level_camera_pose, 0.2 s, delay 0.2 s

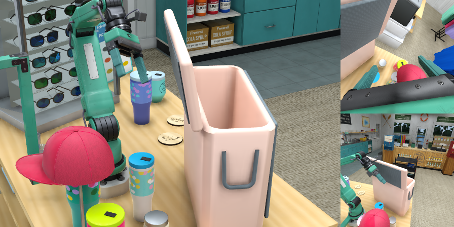R -96 578 1395, 30 72 -63, -45 -47 -76, 110. Camera 1917, 0 44 90, 100 -1 0
R476645599530572437455453424110

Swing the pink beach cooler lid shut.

R483628612545565439515427433110
